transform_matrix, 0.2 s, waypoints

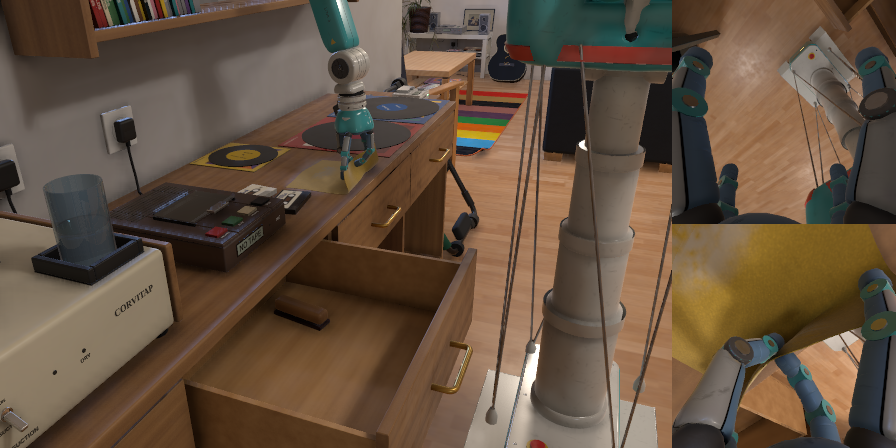R 103 -503 202, 0 7 -100, 0 100 7, 0, tips 0 -9 124, 75 0 122, 0 0 115, -75 0 122. L 417 -27 606, 0 0 -100, 0 -100 0, 126, tips 0 73 123, 73 0 123, 0 -73 123, -73 0 123. Camera 1247 -38 623, -83 -38 -42, -40 92 -3
right matrix: -1.000 0.000 0.003 0.103 0.000 0.998 0.070 -0.503 -0.003 0.070 -0.998 0.202; gripper: 0.000; thumb: 0.000 -0.009 0.124; index: 0.075 0.000 0.122; middle: 0.000 0.000 0.115; ring: -0.075 0.000 0.122
left matrix: 1.000 -0.001 -0.003 0.417 -0.001 -1.000 0.000 -0.027 -0.003 0.000 -1.000 0.606; gripper: 0.126; thumb: 0.000 0.073 0.123; index: 0.073 0.000 0.123; middle: 0.000 -0.073 0.123; ring: -0.073 0.000 0.123

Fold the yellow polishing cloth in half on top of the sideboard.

right matrix: -1.000 -0.001 0.010 0.105 0.001 0.986 0.166 -0.508 -0.010 0.166 -0.986 0.201; gripper: 0.001; thumb: 0.000 -0.004 0.122; middle: 0.000 -0.007 0.111; ring: -0.074 0.000 0.122
left matrix: 1.000 -0.001 -0.001 0.418 -0.001 -1.000 0.000 -0.027 -0.001 0.000 -1.000 0.605
